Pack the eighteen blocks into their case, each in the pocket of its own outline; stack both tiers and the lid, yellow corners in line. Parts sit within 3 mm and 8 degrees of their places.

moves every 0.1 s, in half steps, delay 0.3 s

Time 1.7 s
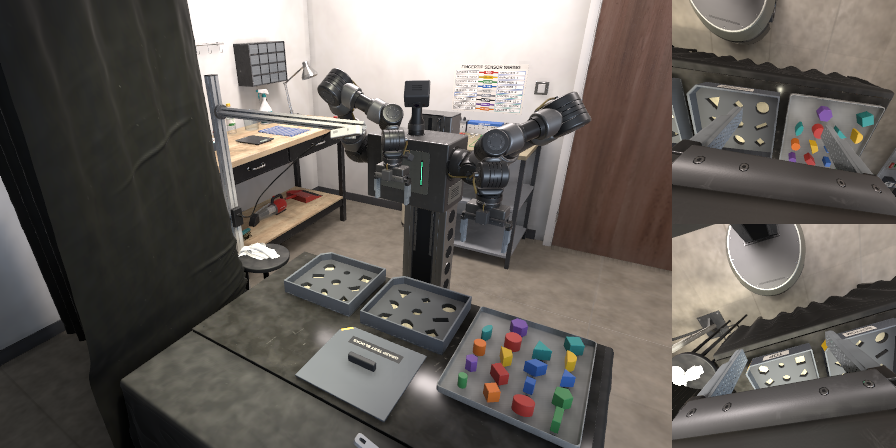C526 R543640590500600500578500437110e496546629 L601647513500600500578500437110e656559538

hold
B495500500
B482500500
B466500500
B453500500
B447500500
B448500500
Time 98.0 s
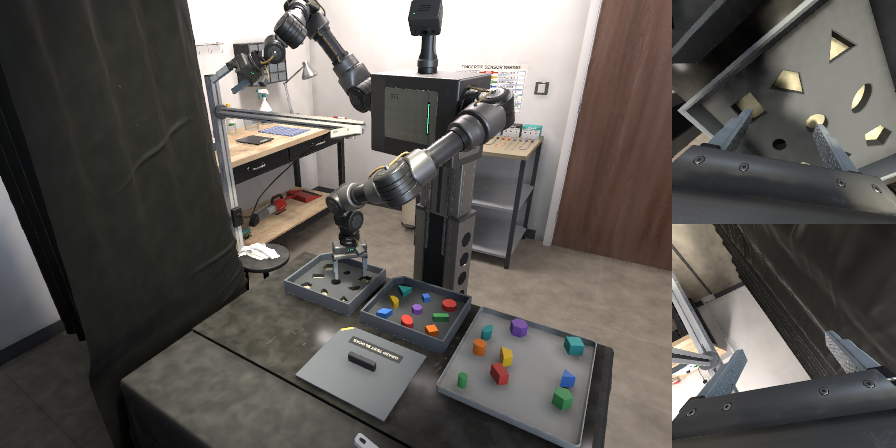C526 R401539612414550507469459414110e469480660 L504692548500600500401500486085e535593506

L500524496
L500530498
L498526500
L500520502
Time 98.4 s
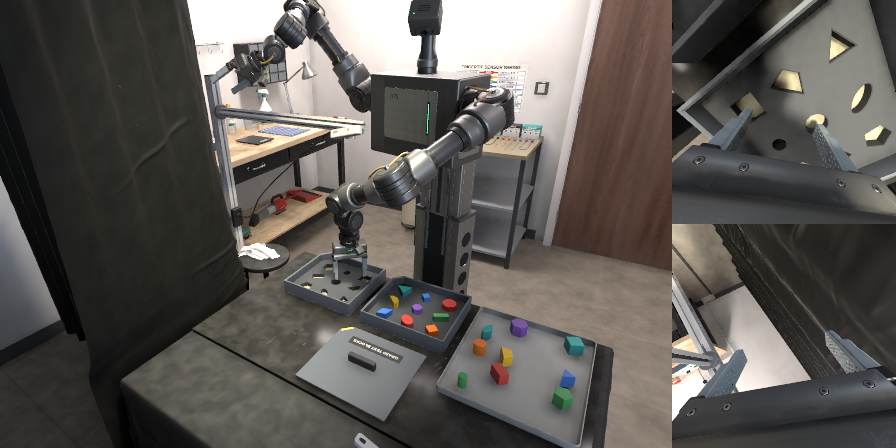C526 R401539612414550507469459414110e469480660 L504693548500600500401500486085e536594506

L502512500
hold
hold
hold
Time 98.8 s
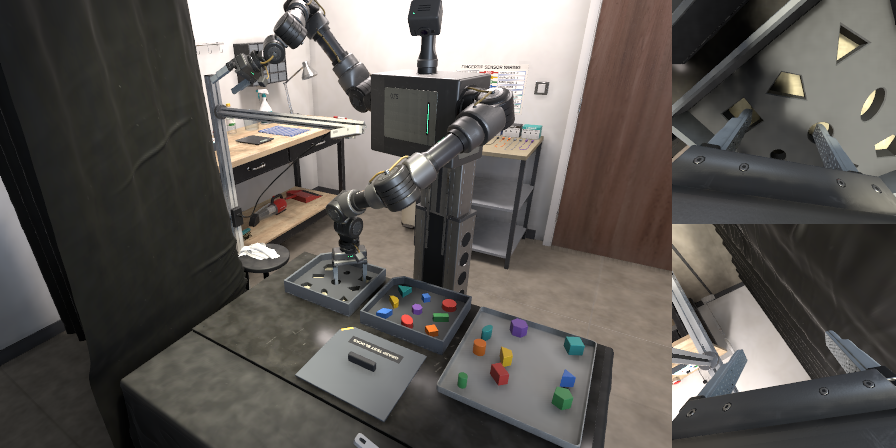C526 R401539612414550507469459414110e469480660 L504698548500600500401500486085e536597508

L500500500500500500460
L498500500500500500460
L500500500500500500460
L500500500500500500460
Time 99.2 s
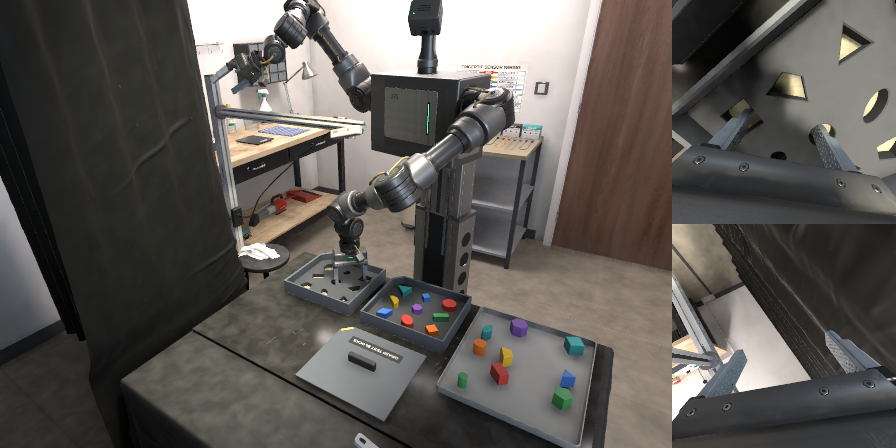C526 R401539612414550507469459414110e469480660 L504699548500600500401500486085e537598508

L500500500500500500490
L500500500500500500490
L500488500500500500490
L500468500
L500440498
L502416498
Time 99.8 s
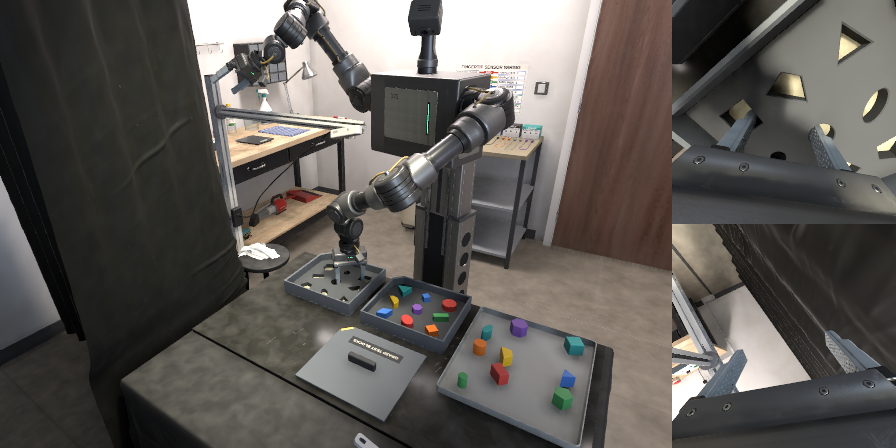C526 R401539612414550507469459414110e469480660 L504699548500600500401500486073e536598508

L521408488
L547424469e522454438
L573452450500500502500e543470423
L587478441e557484422
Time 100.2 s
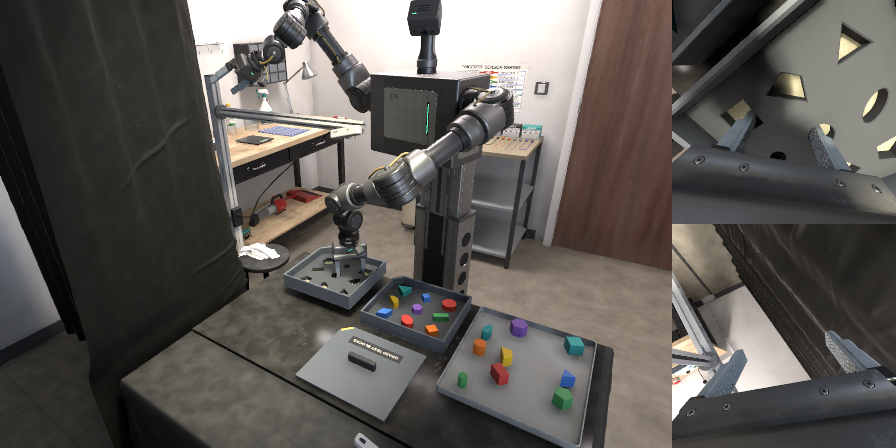C526 R401540612414550507469459414110e469480660 L504689547501600500401501486073e536592505

L590492439e565494425
L589496441e569496429
L589496441e576498432
L589496441e580496436
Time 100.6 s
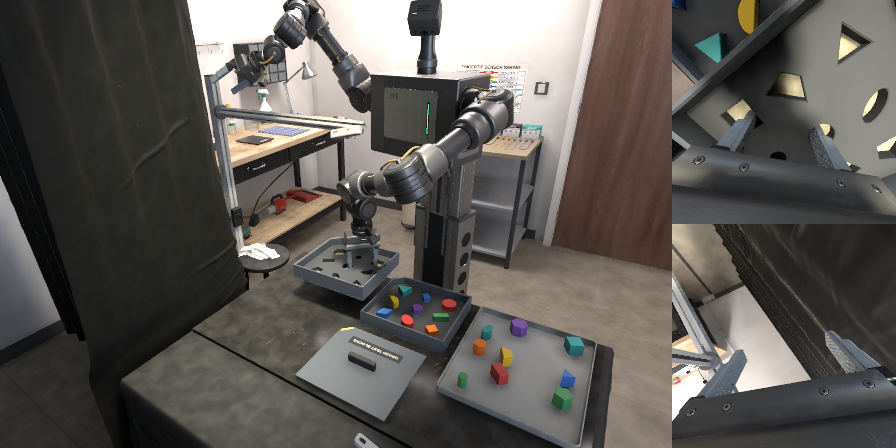C526 R401540612414550507469459414110e469480661 L516679540500600500401500486073e543586491

L591496441e586494437
L591498441e591492441
L589496441e597490444
L589496441e605490449
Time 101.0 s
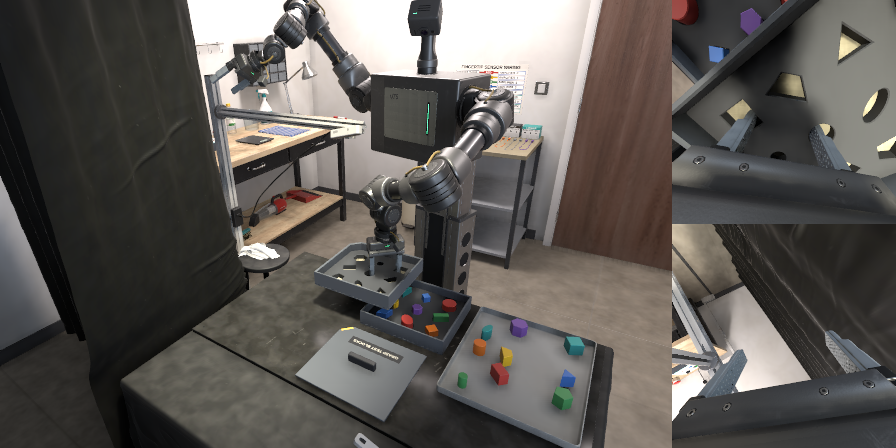C526 R401539612414550507469459414110e469480661 L534679527500600500401500486073e557585477

L585498445e608490455
L579502448e605492465
L564506457e588496477
L545510469e565500487
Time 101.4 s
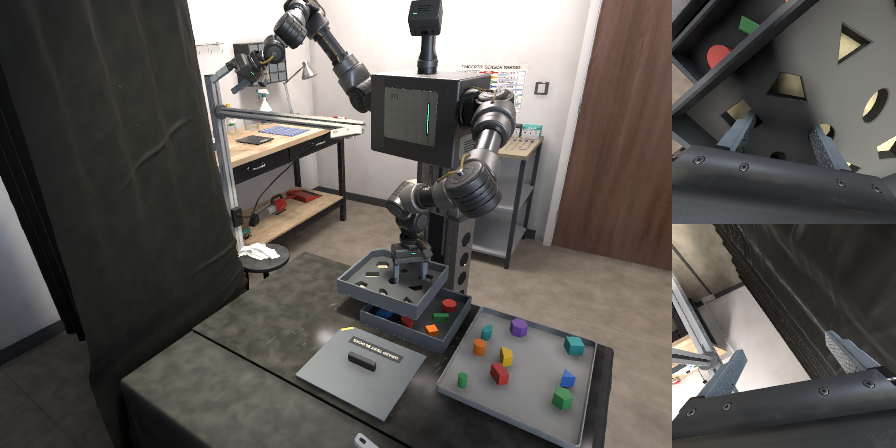C526 R401539612414550507469459414110e469480661 L551679515500600500401501486073e576584466

L524514483e540504494
L509512493e520506500
L500508500e510508501
Le506504501
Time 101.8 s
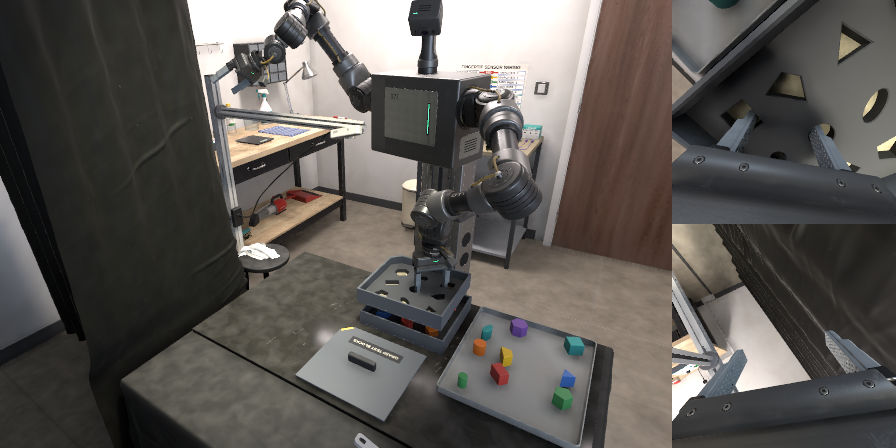C526 R402539612414550507469459414110e469480661 L565681507501600500401501486073e594583461

L500498502498500504500
L500494500
L500494500500500504500
hold
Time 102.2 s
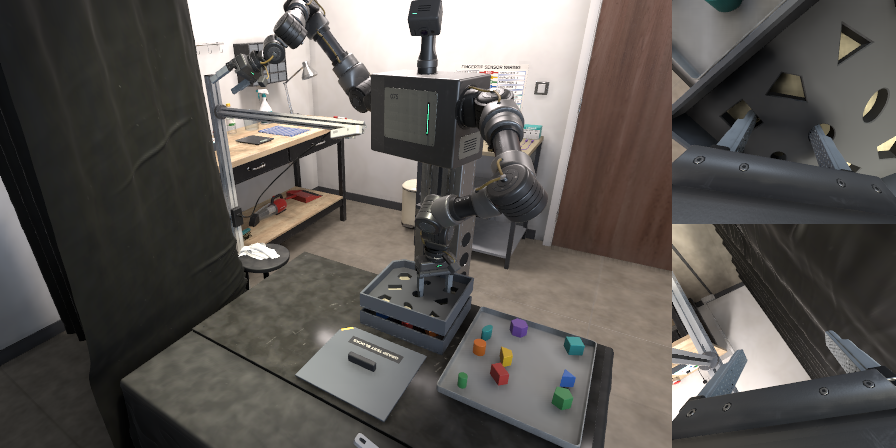C526 R401540612414550507469459414110e469480660 L566684506501600500401501486073e596585461

hold
hold
L500496502
L500500502
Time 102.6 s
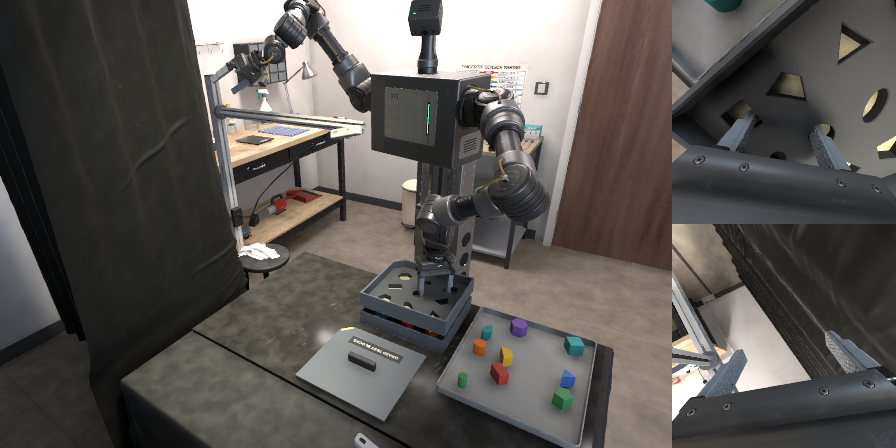C526 R401539612414550507469459414110e469480660 L566684506500600500401500486073e597585461

L498510502
L498516502
L498516502
L500510502
L500508502
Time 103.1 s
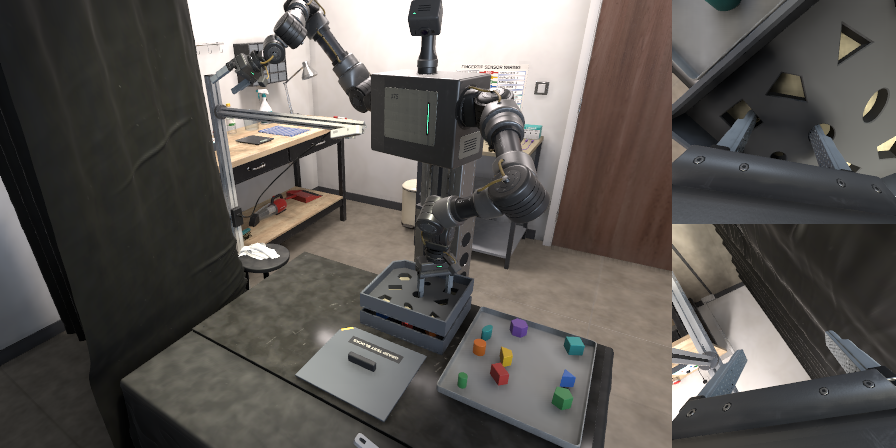C526 R401539612414550507469459414110e469480660 L566685506500600500401500486073e597586461

L498504502
L500500500
L498500500500500502500
hold
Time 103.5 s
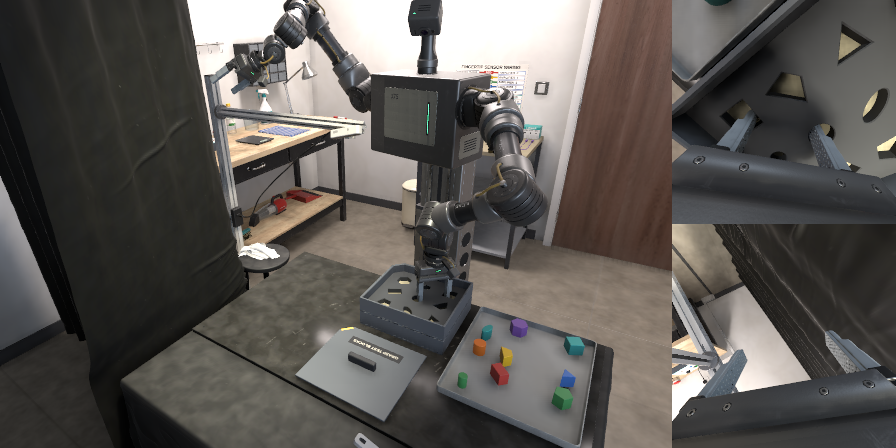C526 R401539612414550507469459414110e469480660 L566688506500600500401500486073e597588462

hold
hold
L500504502500500500512
hold
hold
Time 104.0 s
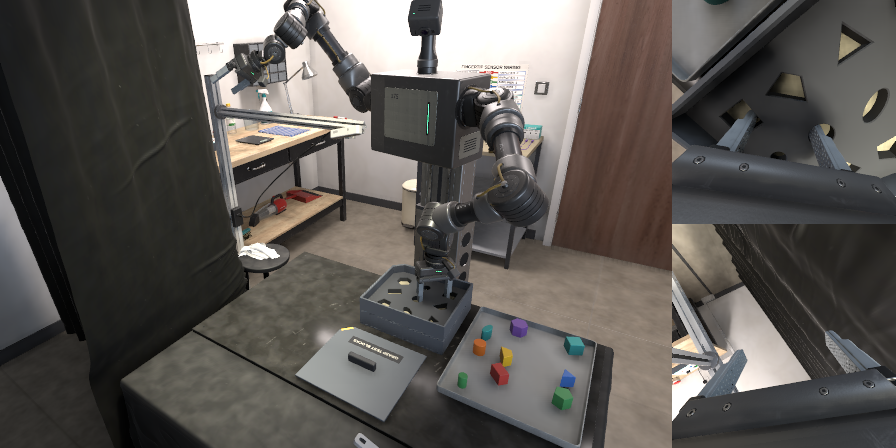C526 R401539612414550507469459414110e469480660 L566688506500600500401500486073e597588462

hold
L502494500
L502470500
L502440498e491456487
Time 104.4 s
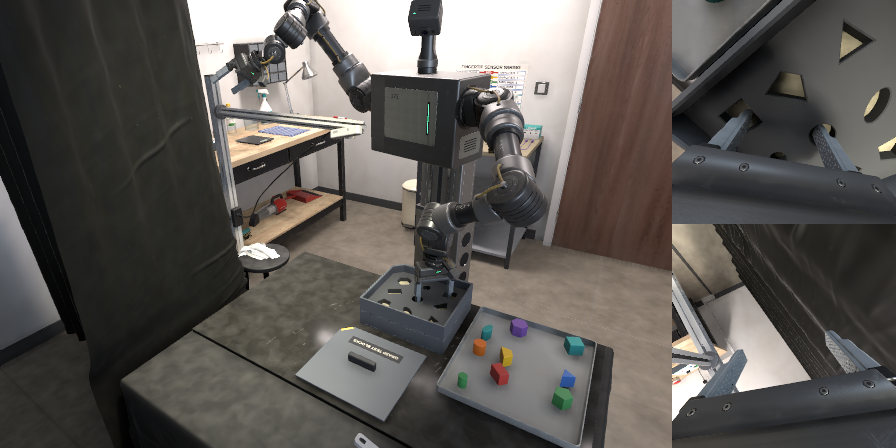C526 R401539612414550507469459414110e469480660 L565689506500600500401500486085e597589462

L501414492
L508406483
L525428451500502500500
L544460421500504498500
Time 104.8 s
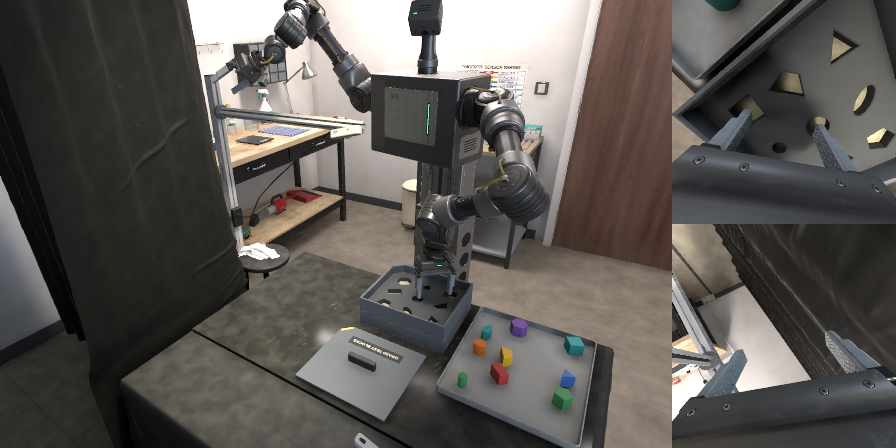C526 R402539612414550507469459414110e469480660 L566681506500600500401500486085e596585461

L558486400
L558496396500504500460e623466500
L558504396500504500460e615472507
L554510400500504500460e596480513
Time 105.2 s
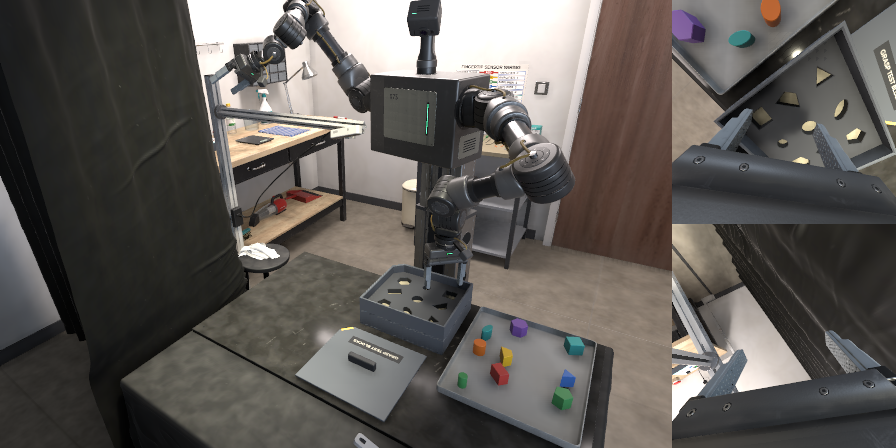C526 R401540612414550507469459414110e469481661 L571669495500600500401500488085e607573457

L549530407500502500463e572494513
L544552417500502500500
L532570441498502500500
L521574464498502500500
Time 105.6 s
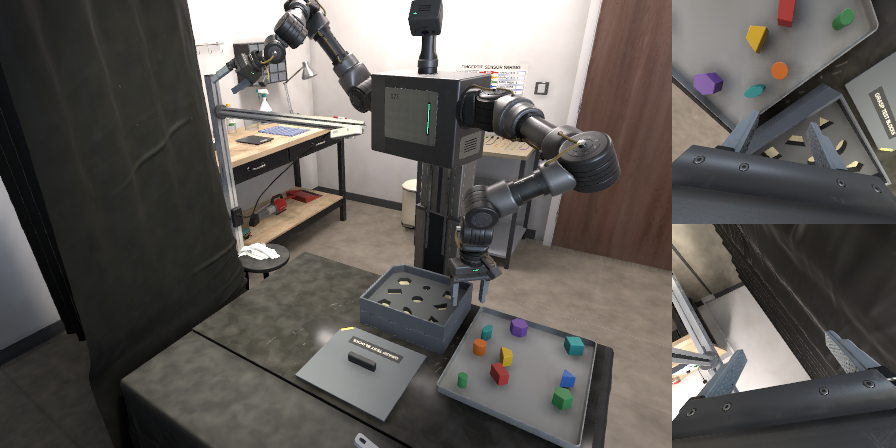C526 R402539612414550507469459414110e469480660 L583670475500600500400500490060e629567458

L507560485
L502544496
L498526502
L500518502
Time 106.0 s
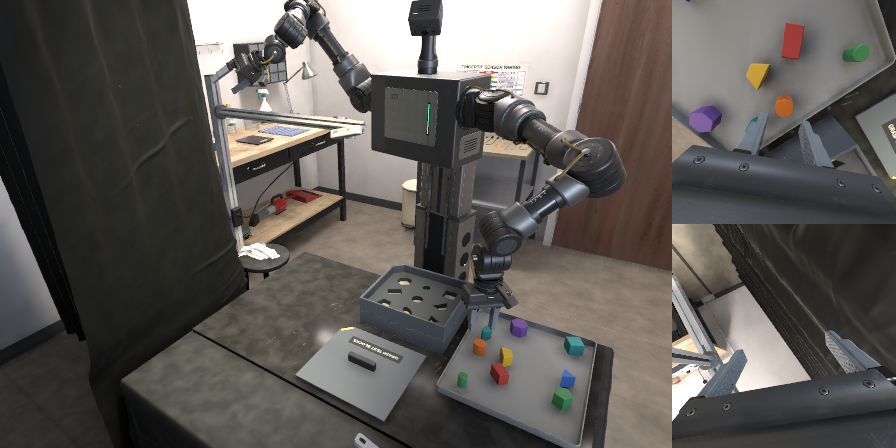C526 R402539612414550507469459414110e469481661 L589684464500600500400500491044e634571459

hold
L500504500
hold
hold
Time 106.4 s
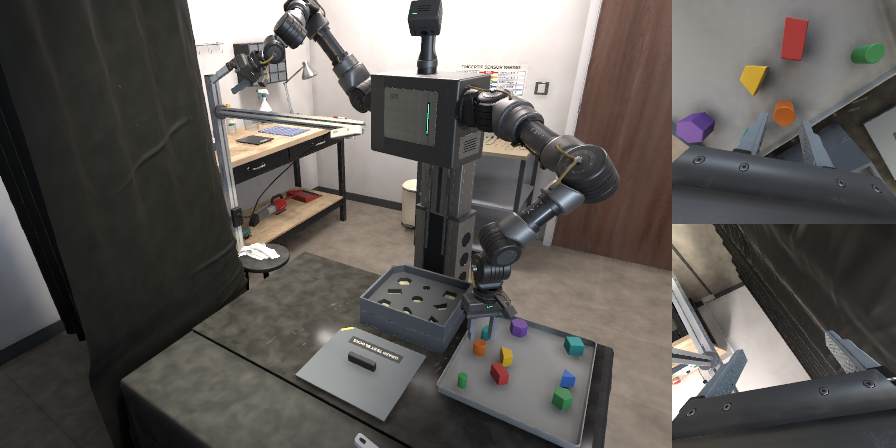C526 R401539612414550507469459414110e469481661 L589689464500600500400500492044e632575459

hold
L500516500
L500534498
L500538498
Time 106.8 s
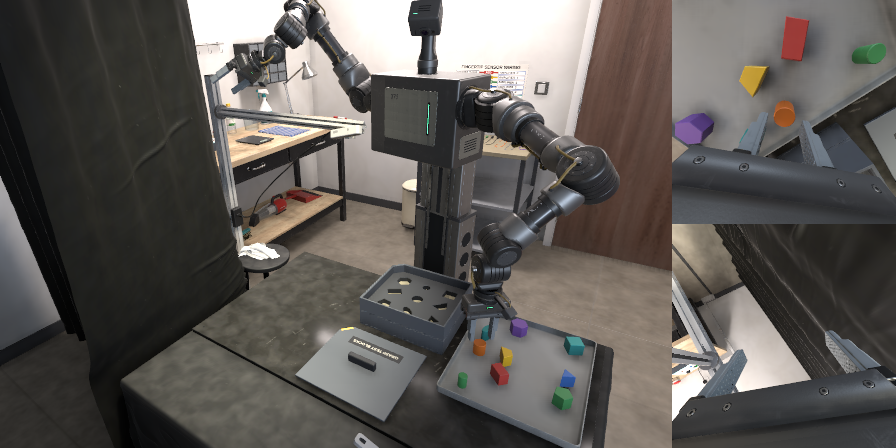C526 R401539612414550507469459414110e469481660 L588689464500600500400500491044e631575459

L498526498
L500512500
hold
hold
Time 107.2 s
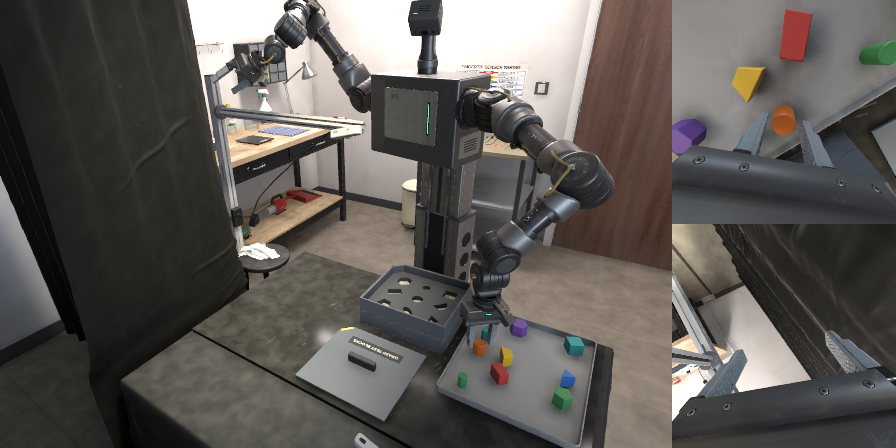C526 R401539612414550507469459414110e469481661 L588695463500600500400500491044e629578460

L500500502500500500460
L500500500500500500460
L500500500500500500460
L500498500500500500460
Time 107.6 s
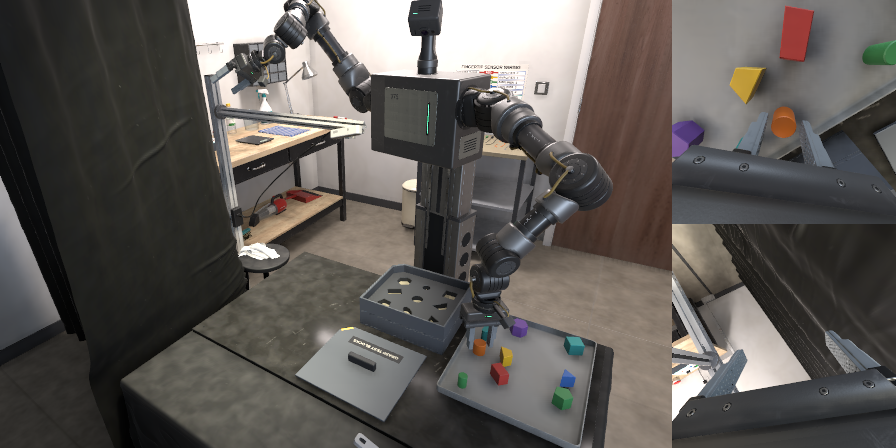C526 R401539612414550507469459414110e469481660 L588696464500600500400500491044e629579460

hold
hold
L500496500
L500474500
L498446500
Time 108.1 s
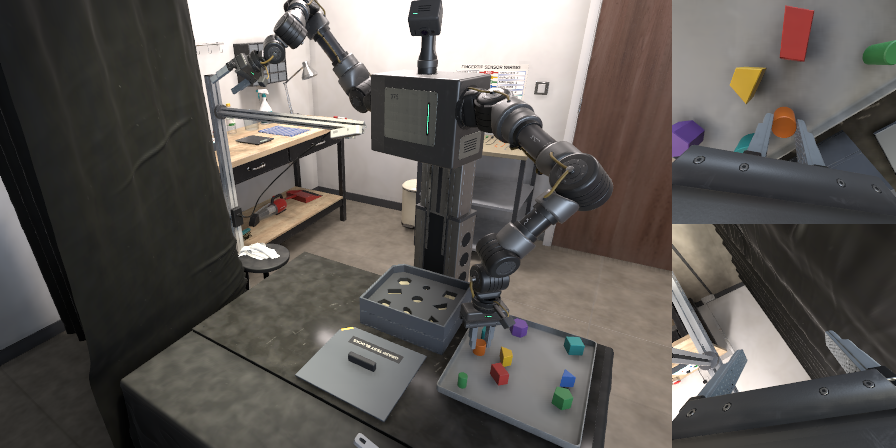C526 R401539612414550507469459414110e469481660 L588696464500600500400500491030e629579460

L496416502500498500500e524450496
L493400509e526442495
L482400524500496500500
L468410541502496500500
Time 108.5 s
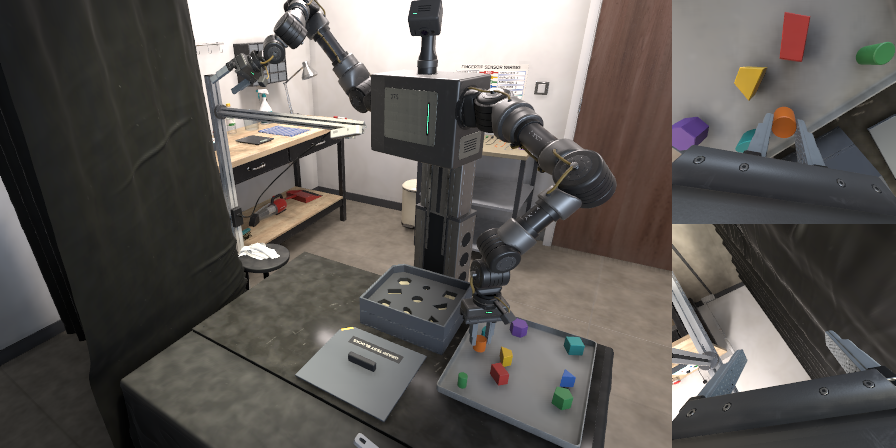C526 R401539612414550507469459414110e469480660 L588691464500600500400500491030e631577460

L450434559502494498500
L437458573
L430480581500496498500
L428492584500496500500e394510488
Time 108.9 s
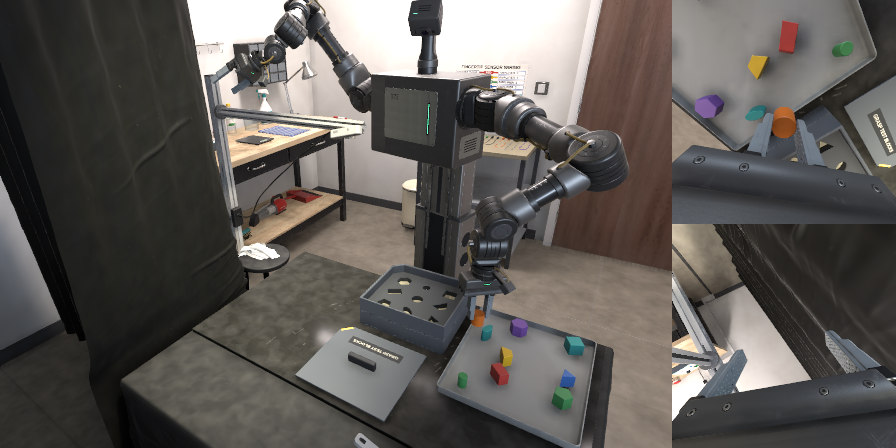C526 R402539612414550507469459414110e469480660 L585672468499600500401499489030e634567459

L426498586500494500500e383514494
L428500584502494500500e376516504
L430506585502496500500e375522513
L434514579500496500500e379526520
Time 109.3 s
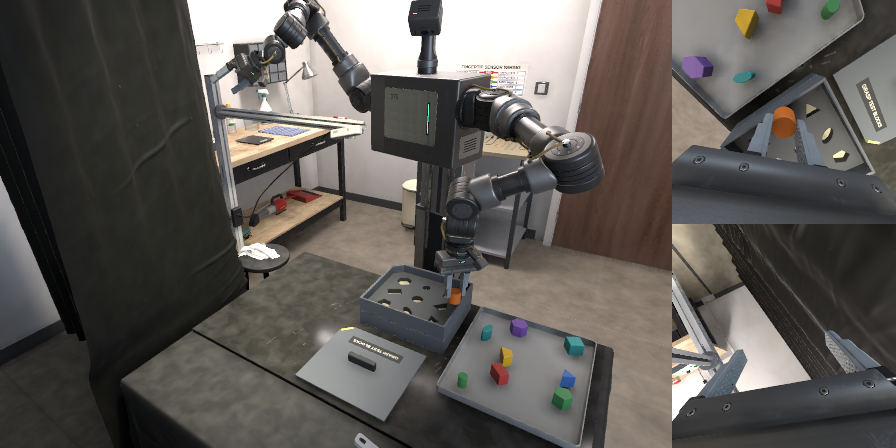C526 R401539612414550507469459414110e469480660 L572666483500600500401500486030e618567456

L448532561e408536523
L468546539e448542519
L488546517502498502500e481534514
L498538504e501526506
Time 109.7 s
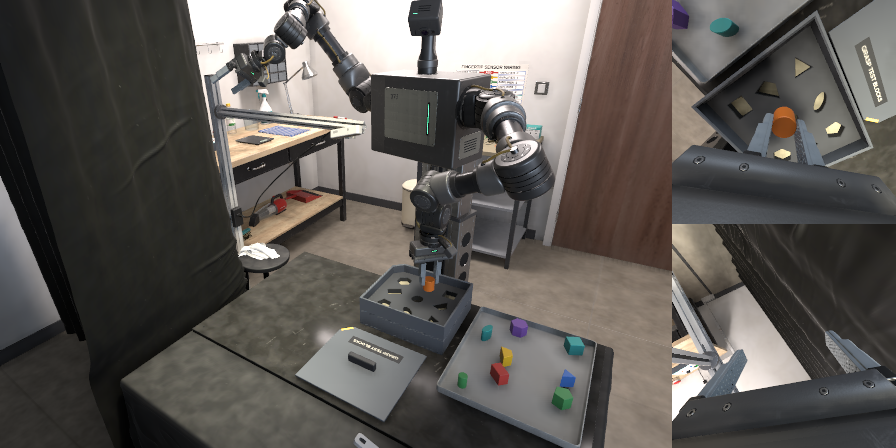C526 R401539612414550507469459414110e469481660 L558667499500600500402500482030e593571458

L502524498e505518506
L500516498
L498508500
hold
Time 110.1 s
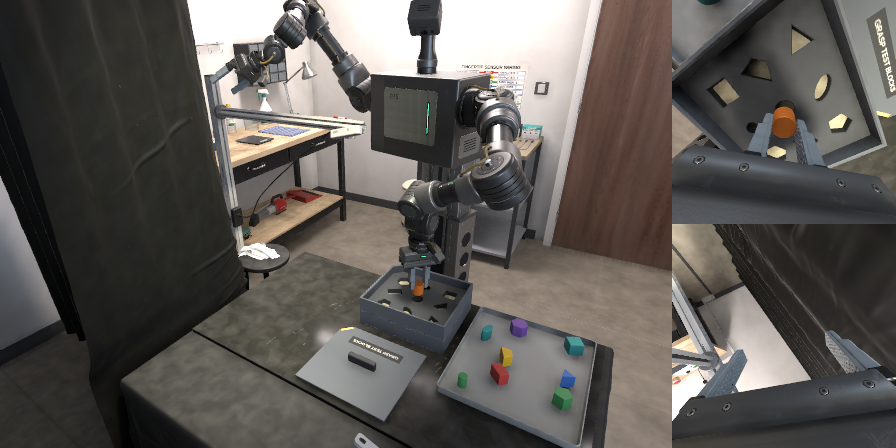C526 R401539612414550507469459414110e469480660 L554676505500600500402500481030e586578461

hold
hold
hold
L500506500
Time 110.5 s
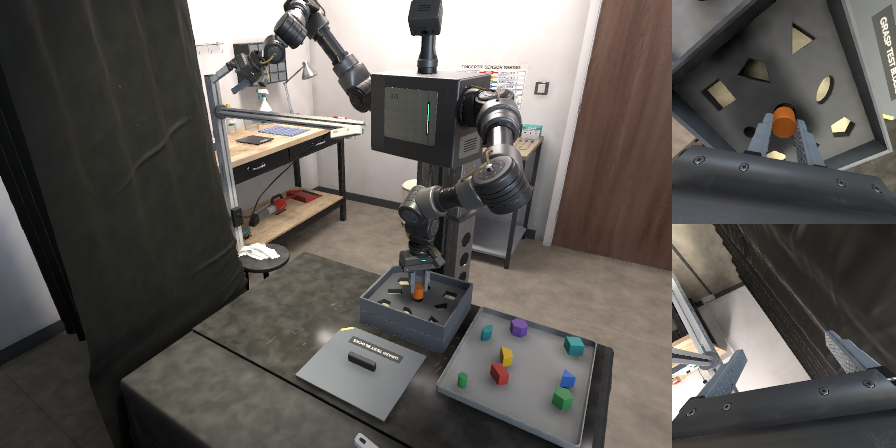C526 R401539612414550507469459414110e469480660 L553678504500600500402500481030e587580461

L498514498
L498518498
L500520500
L500522500
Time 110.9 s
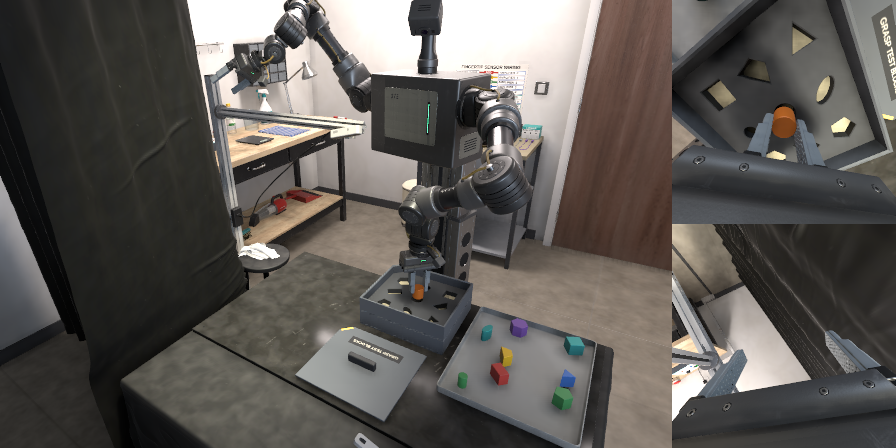C526 R402539612414550507469459414110e469480660 L554678504500600500402500481030e587580461

L500522500498500500500
L500514500
hold
hold
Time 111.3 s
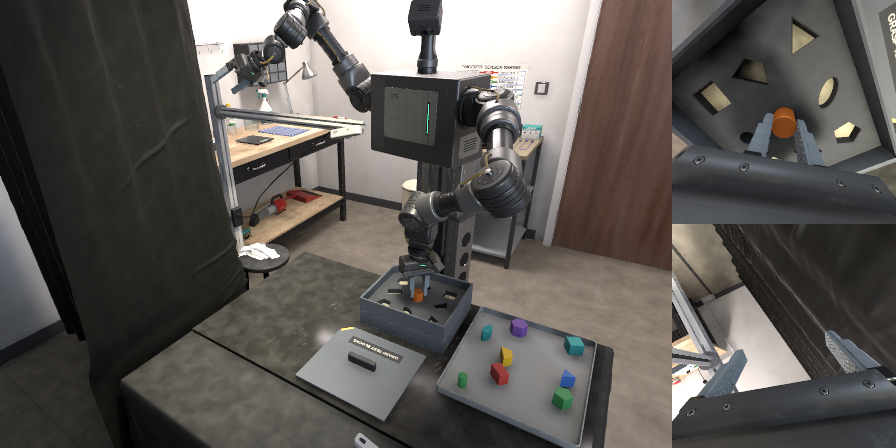C526 R401539612414550507469459414110e469480660 L553682504500600501402500481030e587583462

hold
hold
L500500500502500500511
hold
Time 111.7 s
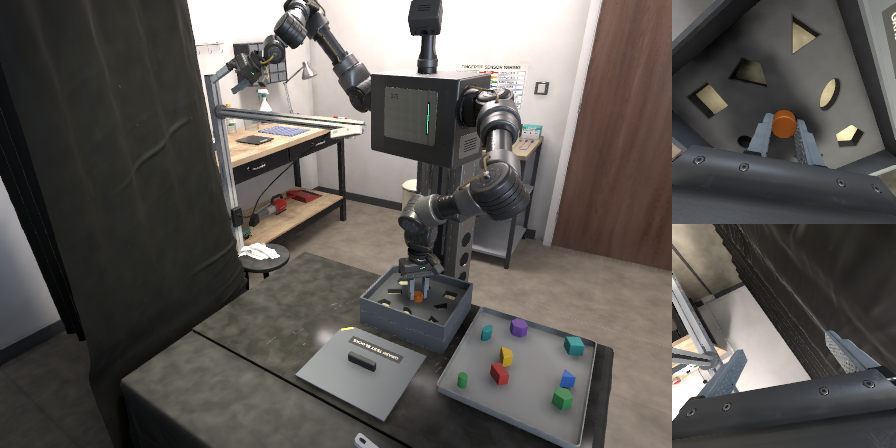C526 R401539612414550507469459414110e469480660 L553684504500600499402500481030e587584463

L500500500500500500500
hold
L500484500
L500456500
L504436481
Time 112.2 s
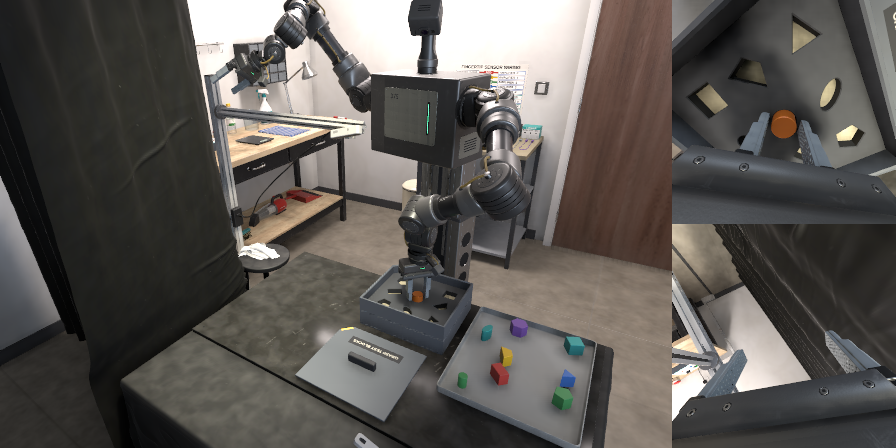C526 R401539612414550507469459414110e469480660 L553684504500600500402500481041e587584463

L513434448500502500500
L522452415
L526476395500504500500
L529494385e581470486
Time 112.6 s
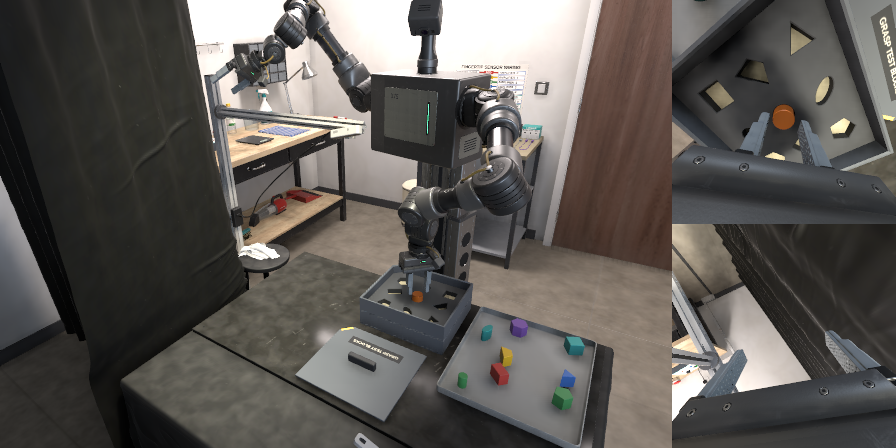C526 R401539612414550507469459414110e469480660 L553677503500600500402500481041e588579461

L528500383500504500500e571474491
L527500385500502500493e560474494
L527500387500502500500e548480497
L527500387500502500500e542490500
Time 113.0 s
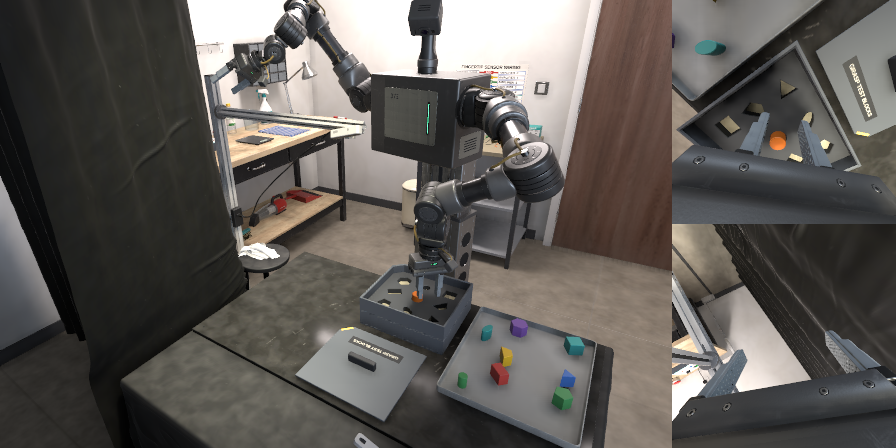C526 R402539612414550507469459414110e469480660 L558671484500600500401500483041e603571457

L529502385498504500500e532496501
L529514387e514502501
L527530391498502500500e496508500
L521550411500502500500
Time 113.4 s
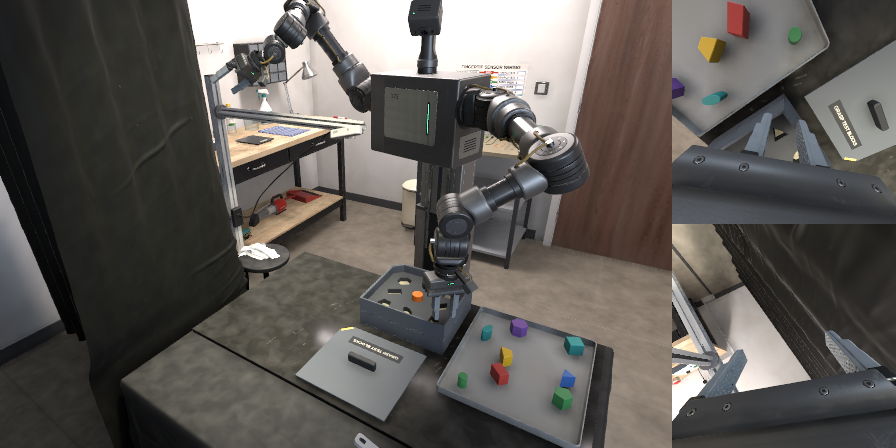C526 R401539612414550507469459414110e469480660 L563671461500600501401500485034e613567456

L514566440
L507568467498502500500
L503554486
L500536498
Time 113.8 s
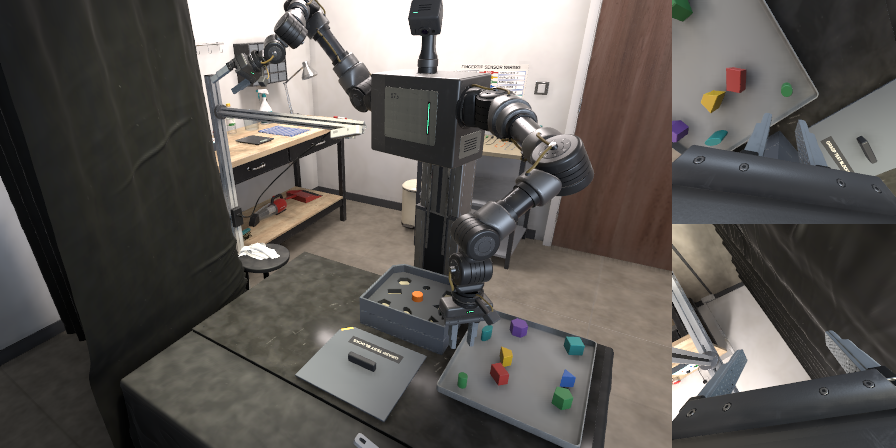C526 R402539612414550507469459414110e469480660 L569676440500600501401500487034e614569456

L500524502
L498514502
hold
L500502500
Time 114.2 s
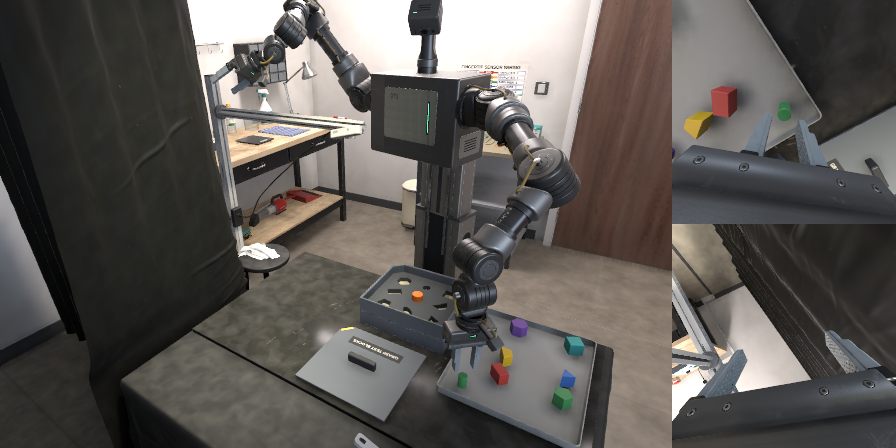C526 R401539612414550507469459414110e469480660 L570687435500600500401500488034e610576457

hold
hold
L500518500
L500536500500498500500
L500538500
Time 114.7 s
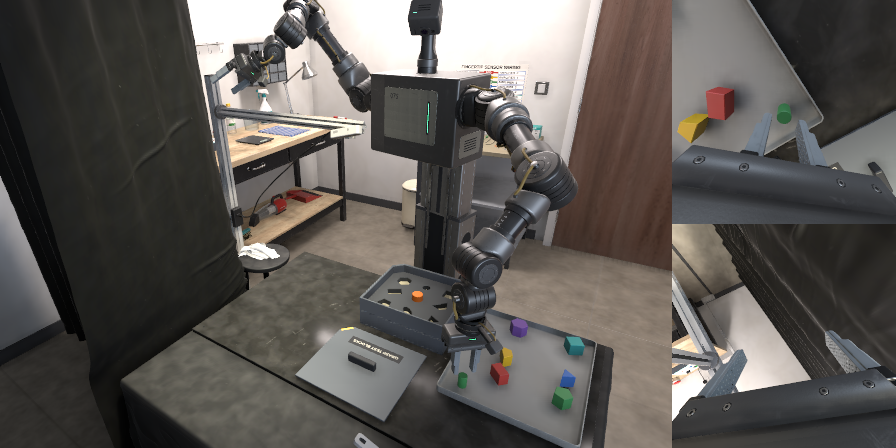C526 R401539612414550507469459414110e469480660 L569689436500600500401500488034e609577458

L498526500
L500512500
hold
hold
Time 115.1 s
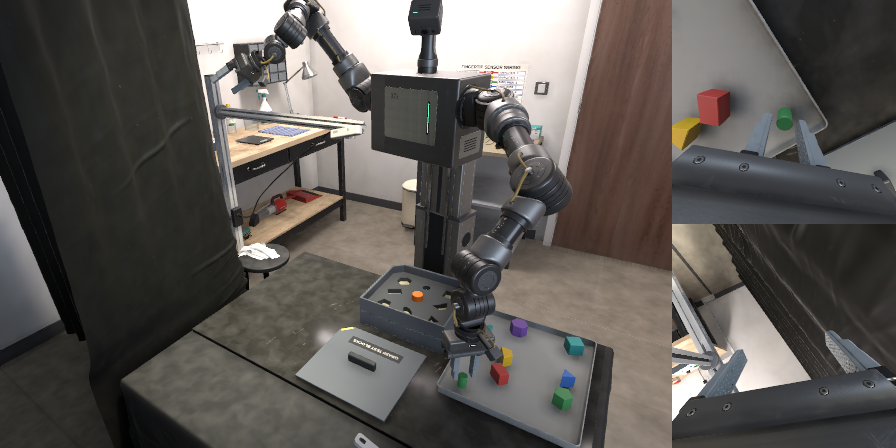C526 R401539612414550507469459414110e469480660 L569694436500600500401500487034e607581459

L500500500500500500466
hold
hold
hold
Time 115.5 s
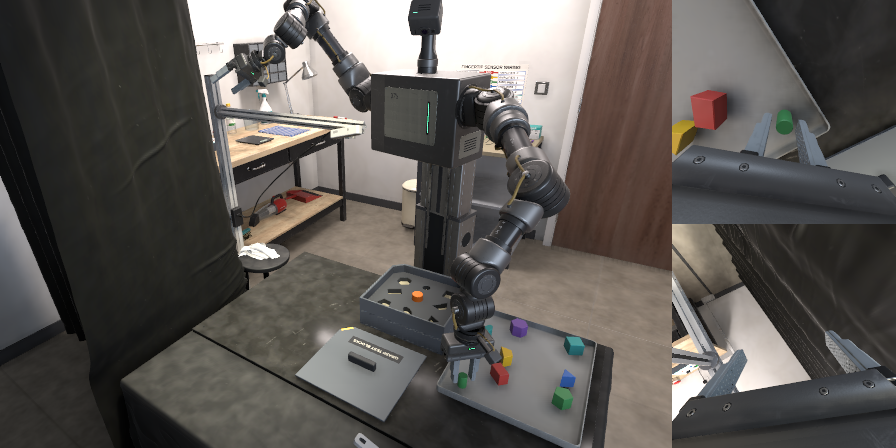C526 R401539612414550507469459414110e469480660 L569696436500600500401500487034e606582459

hold
hold
L500494500
L500470500
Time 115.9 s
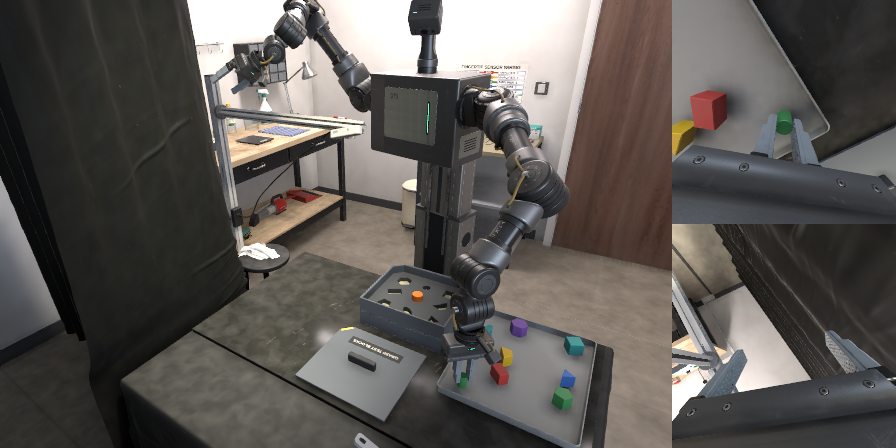C526 R401539612414550507469459414110e469480660 L569696435500600500401500487020e606582459

L500440500
L499410506
L498394516
L498396538e541432490
L496408563502498500500
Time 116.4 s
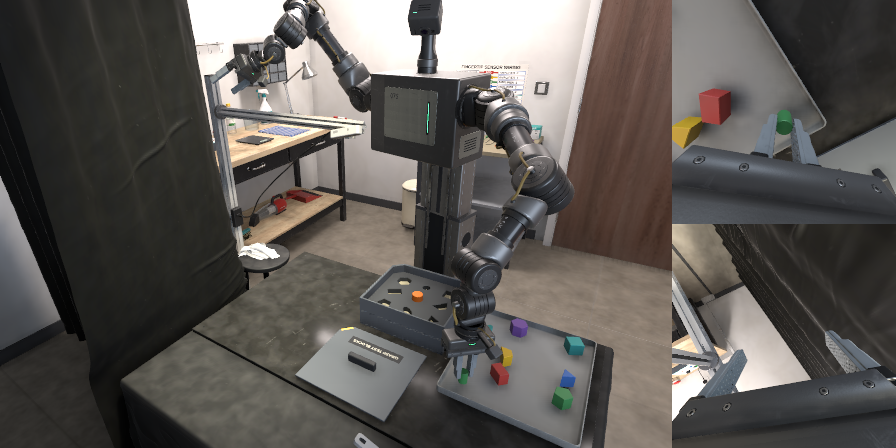C526 R401539612414550507469459414110e469480660 L569691435500600500401500487020e609579458

L493436589
L490462603502496498500
L491484615
L490496620
